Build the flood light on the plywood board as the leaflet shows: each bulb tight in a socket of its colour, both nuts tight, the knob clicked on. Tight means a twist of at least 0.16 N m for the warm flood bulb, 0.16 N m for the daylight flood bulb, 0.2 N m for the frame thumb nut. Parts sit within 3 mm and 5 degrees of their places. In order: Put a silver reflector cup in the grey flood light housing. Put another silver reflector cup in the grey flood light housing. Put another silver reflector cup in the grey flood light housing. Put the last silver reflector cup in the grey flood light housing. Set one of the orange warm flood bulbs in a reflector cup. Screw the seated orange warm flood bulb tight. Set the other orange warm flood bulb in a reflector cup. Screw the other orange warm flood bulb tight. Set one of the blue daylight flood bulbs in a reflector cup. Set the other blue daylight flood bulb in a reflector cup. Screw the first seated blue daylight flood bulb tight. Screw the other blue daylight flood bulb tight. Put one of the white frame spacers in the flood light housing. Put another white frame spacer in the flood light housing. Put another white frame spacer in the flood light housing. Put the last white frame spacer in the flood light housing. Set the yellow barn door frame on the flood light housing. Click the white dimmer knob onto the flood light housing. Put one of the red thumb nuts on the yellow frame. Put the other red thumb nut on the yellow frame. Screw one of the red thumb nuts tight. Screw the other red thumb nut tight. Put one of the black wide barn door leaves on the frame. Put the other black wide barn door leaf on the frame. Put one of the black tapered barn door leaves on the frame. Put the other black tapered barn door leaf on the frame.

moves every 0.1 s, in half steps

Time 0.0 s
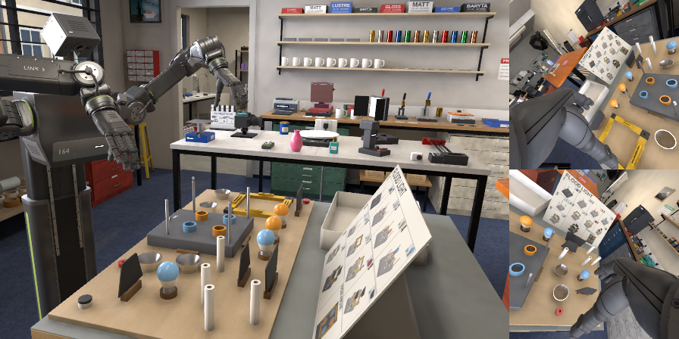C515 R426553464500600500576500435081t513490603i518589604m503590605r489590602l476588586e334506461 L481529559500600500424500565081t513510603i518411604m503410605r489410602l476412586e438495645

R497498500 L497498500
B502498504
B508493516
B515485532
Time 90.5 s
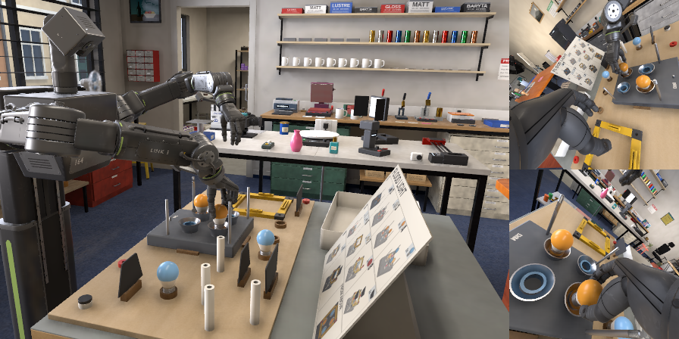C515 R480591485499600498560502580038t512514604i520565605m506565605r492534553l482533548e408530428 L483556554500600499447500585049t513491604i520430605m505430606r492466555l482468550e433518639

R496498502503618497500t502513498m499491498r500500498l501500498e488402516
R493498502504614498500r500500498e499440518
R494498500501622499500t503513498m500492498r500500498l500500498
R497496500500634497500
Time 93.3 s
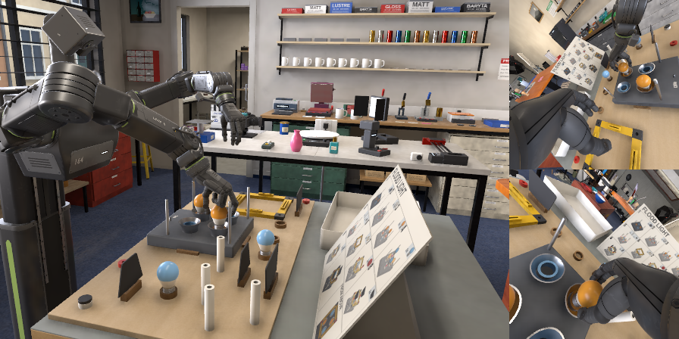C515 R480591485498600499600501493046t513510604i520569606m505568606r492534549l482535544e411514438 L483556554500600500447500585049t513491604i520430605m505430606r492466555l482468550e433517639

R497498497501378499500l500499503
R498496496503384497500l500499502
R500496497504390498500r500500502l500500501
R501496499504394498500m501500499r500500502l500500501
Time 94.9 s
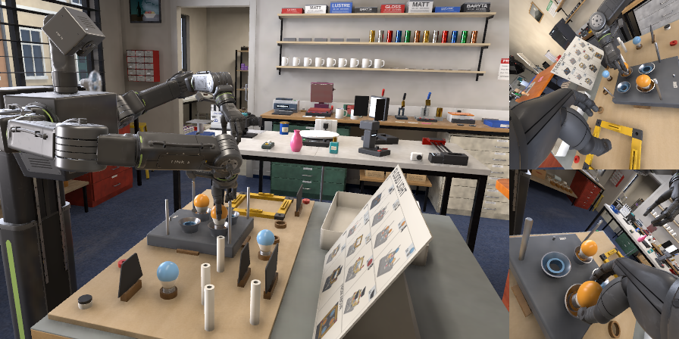C515 R480591485500600500493500600046t513510604i520568606m506568605r492534555l482533550e416539436 L483556555500600500447500585049t513491604i520430605m505430606r492466555l482468550e433518639

hold
Rt500505500i500495500m499495500
R496498499500502500500
R499498499500504500500t500505500i500495500
R497498500500512500500t499500500i500499500m500501500
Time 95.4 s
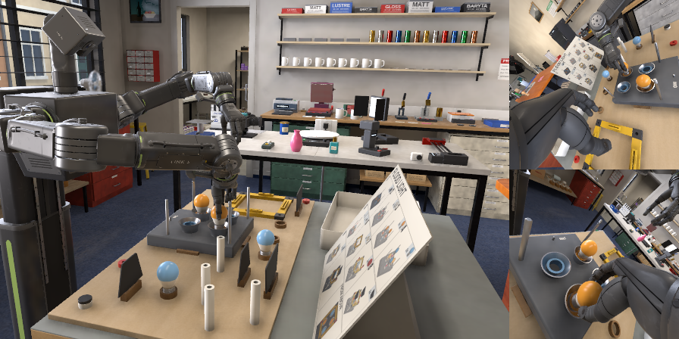C515 R480591485500600500494500600040t513512605i520564606m505565605r492534555l482533550e415539436 L483556555500600500447500585049t513491604i520430605m505430606r492466555l482468550e433518639

R499498499499550499500t500505499i500497499m500498499e476484473
R499500499499592499500t501511499i499494499m500495499r500500498l500500498
R497500497499624499500t502515498i499493499m500494499e442440448 L496498499
R496498499501634499500i499492499m500494499r500500497l501500498
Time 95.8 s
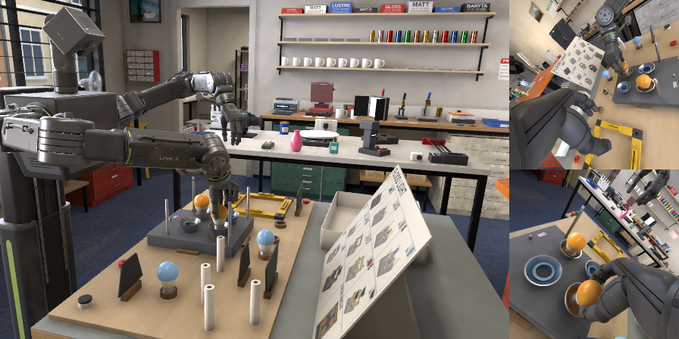C515 R480591485499600498534502594039t512514604i520564605m505565605r492534554l482533548e410534430 L483556555500600500447500585049t513491604i520430605m505430606r492466555l482468550e433518639

R494498500503628497500i499491499m500493499l501500498
R494498500503616497500r500500498
R493498502504608498500r500500498l500500498e499438518
R494498500501616499500r500500498l500500498
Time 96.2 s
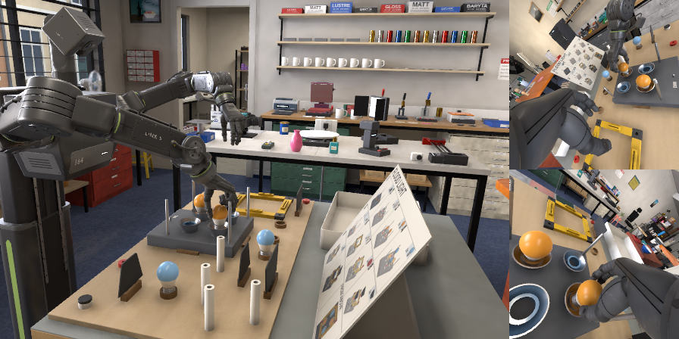C515 R480591485499600499587502550038t511514604i521564606m505565605r492534552l483533546e406519430 L483556555500600500447500585049t513491604i520430605m505430606r492466555l482468550e433518639

R497498500500630497500
R497498500498642496500t505512498i498490498m500492498r500500498l500501498
R497498500498646496500e561492573
R497498500498646496500e569482597
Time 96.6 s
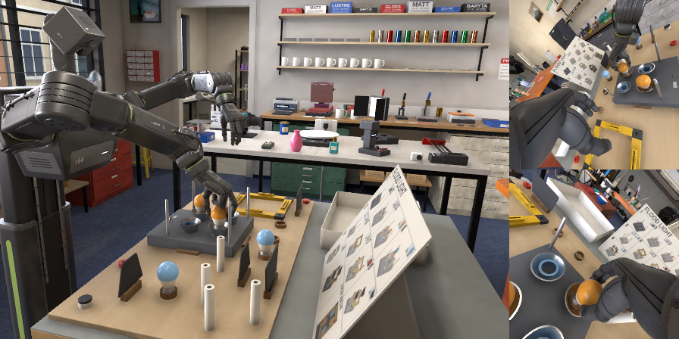C515 R480591485498600501597502476038t513515604i520565606m505565605r492534549l482533544e412517436 L483556554500600500447500585049t513491604i520430605m505430606r492466555l482468550e433517639

R497498500497646497500t502512498r500501498l500501499e570460628
R497498500496646499500e563454646
R496496502496636499500e552458647
R497494503496594499500
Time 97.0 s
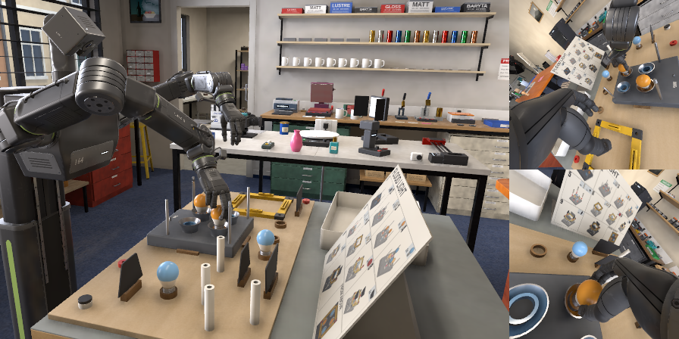C515 R480592485499600502557502418038t514514604i520564605m505564605r492535548l482534543e421510457 L483556555500600500447500585049t513491604i520430605m505430606r492466555l482468550e433518639

R499496501496550499500e518490563
R497496500t501513498m500494499r499501499l500501500
hold
hold
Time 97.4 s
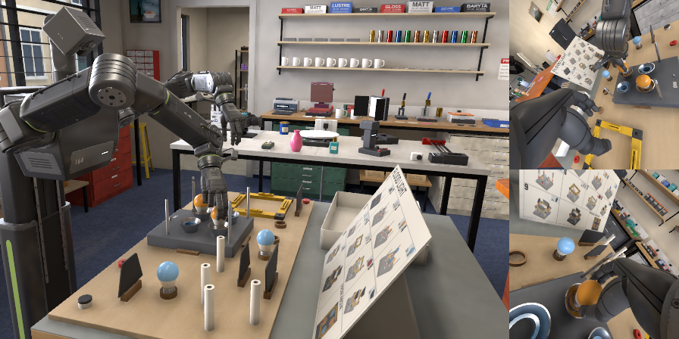C515 R480591485500600500528500404038t513514604i520564605m505564605r491535547l482535543e423509465 L483556554500600500447500585049t513491604i520430605m505430606r492466555l482468550e433518639

Ri499491499r500501500
R497496500500500500500t501506499i500496499m500497499
R497496500500492500500t501500500i500500499m500500499r500499500
R499496499500458500500t500499500i500501500m500501500r500499500
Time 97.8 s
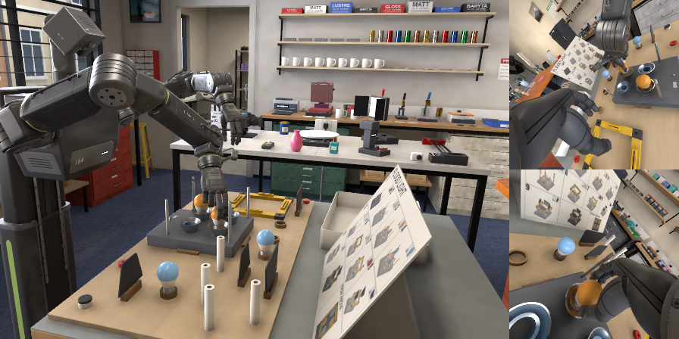C515 R480591485500600500531500405040t513513604i520566605m505565605r491535547l482535543e423509465 L483556555500600500447500585049t513491604i520430605m505430606r492466555l482468550e433518639

R497498497500420500500t500498500i500501500m500501500
R496498499500390500500t500498500i500502500m500502500e463496414
R494500500501378501500t500498500m500502500e455522384
R496498499503374500500e449548370
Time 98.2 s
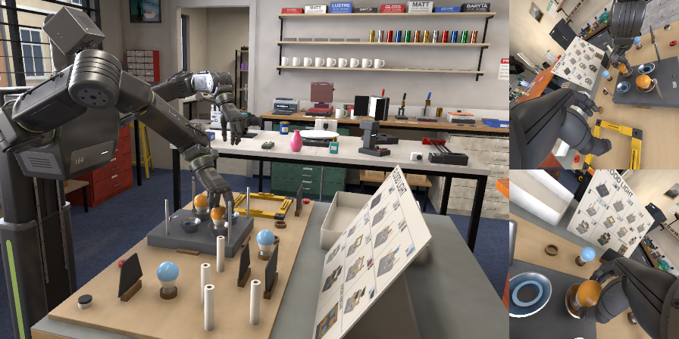C515 R480591485499600499573500432044t513511604i520567605m505567605r491535547l482535543e418508453 L483556555500600500447500585049t513491604i520430605m505430606r492466555l482468550e433517639

R497500497501372499500
R497498497501372499500e442554392
R496498499501374499500r500498502l500498502
R496498499501380499500r500499505l501497503
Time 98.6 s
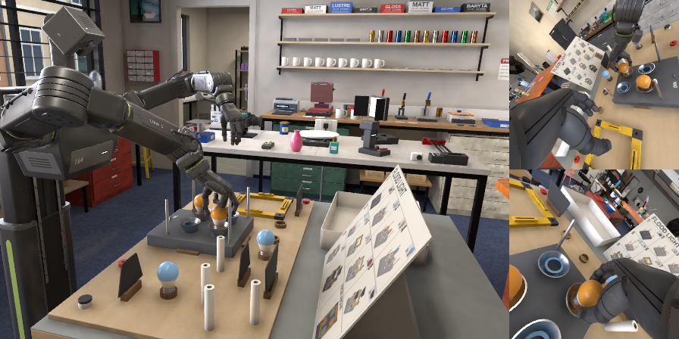C515 R479591485498600499600502507045t513510604i520568605m505568605r492534548l482534544e410515435 L483556554500600500447500585049t513491604i520430605m505430606r492466555l482468550e433517639

R497498497503386497500l500498504
R500498497503390497500m501500500e483552465
R503498497504392498500r500500502l500500502
R501498499504390498500
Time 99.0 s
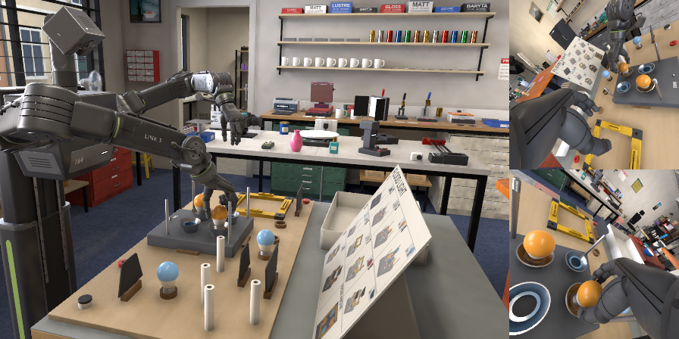C515 R480591485499600498576502565046t513510604i520568605m505568605r492534553l482533547e406522428 L483556555500600500447500585049t513491604i520430605m505430606r492466555l482468550e433517639

R499498499506384500500r500500502l501500501
R497498500506378500500l501500501e540584524
R497498500504374501500r500500502l500500501
R497498503504386498500l500500502
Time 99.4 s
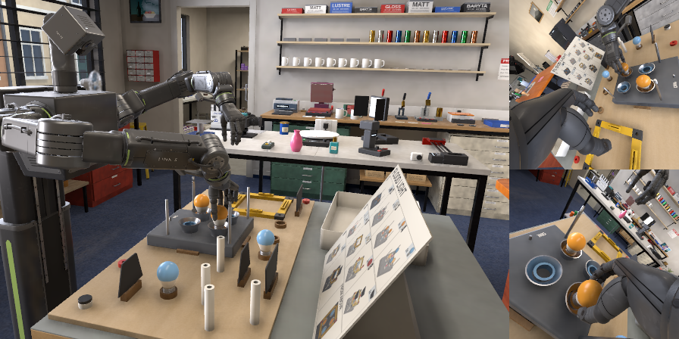C515 R480591484500600499517501598046t513510604i520568605m506568605r492534555l482533549e411536430 L483556554500600500447500585049t513491604i520430605m505430606r492466555l482468550e433517639

R497498503503424500500
R496498502503462500500
hold
R496500499
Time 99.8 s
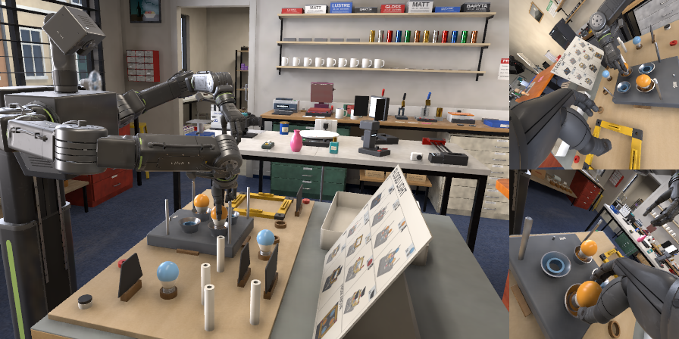C515 R480591485500600501493499600046t513510604i520568605m506568605r492534555l482533550e415540436 L483556555500600500447500585049t513491604i520430605m505430606r492466555l482468550e433517639

hold
R497500500t500502500i500498500m500498500
Rt500505500i500495500m500495500
R497498500500502500500m500495500
R497498500500504500500t499500500i500495500m500495500
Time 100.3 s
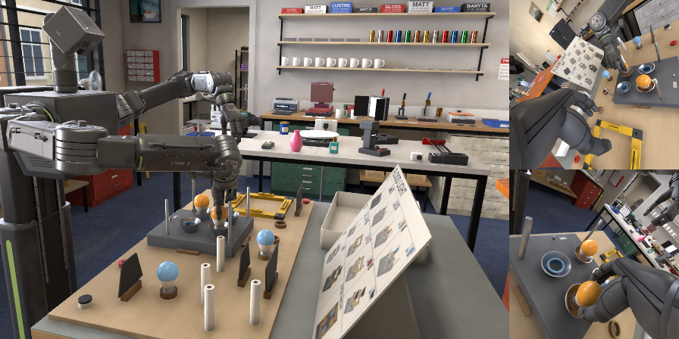C515 R480591485500600500493500600041t513512605i520565605m506565605r492534555l482533550e415540436 L483556555500600500447500585049t513491604i520430605m505430606r492466555l482468550e433517639

R497498500500508500500t500502500i500499500m500499500
R497500500499540499500t500508499i499498500m500497499r500500499l500500499e479484478 Le503502497
R497500497497584500500t501514498i499496499m499495498r500500497l501500498
R497500497499618499500t502516497i499495499m499494498
